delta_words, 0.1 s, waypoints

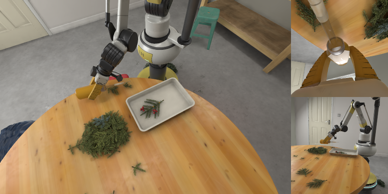R -307 575 367, -61 77 -18, 18 -8 -98, 60. Camera 649, -4 87 50, 100 4 0

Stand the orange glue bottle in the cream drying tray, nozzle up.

R right 50 up 16 near 4 tipnear 3 cw 3 tipright 7 close 4
